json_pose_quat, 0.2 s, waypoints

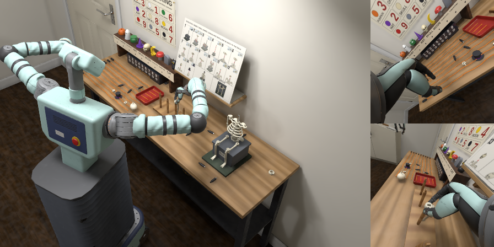R 525 -218 147, -29 29 -91, 70 72 0, 5, tips 13 26 105, 13 51 105, 6 37 56. L 488 374 190, 0 -1 -100, -98 18 0, 12, tips 12 -22 105, 13 -57 105, 6 -36 63. Base. Camera -793 -1002 1409, 64 35 -68, 49 -87 1
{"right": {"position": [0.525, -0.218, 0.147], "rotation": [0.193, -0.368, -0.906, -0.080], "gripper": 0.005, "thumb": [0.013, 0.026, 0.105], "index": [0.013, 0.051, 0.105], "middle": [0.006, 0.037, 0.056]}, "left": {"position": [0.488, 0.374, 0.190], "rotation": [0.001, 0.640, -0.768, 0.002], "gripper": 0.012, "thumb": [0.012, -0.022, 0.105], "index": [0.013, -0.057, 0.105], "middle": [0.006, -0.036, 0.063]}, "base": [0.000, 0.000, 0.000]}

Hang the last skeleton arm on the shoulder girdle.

{"right": {"position": [0.533, -0.220, 0.168], "rotation": [0.192, -0.388, -0.898, -0.084], "gripper": 0.000, "thumb": [0.013, 0.032, 0.103], "index": [0.014, 0.046, 0.103], "middle": [0.006, 0.037, 0.055]}, "left": {"position": [0.488, 0.375, 0.190], "gripper": 0.011, "middle": [0.005, -0.036, 0.062]}}
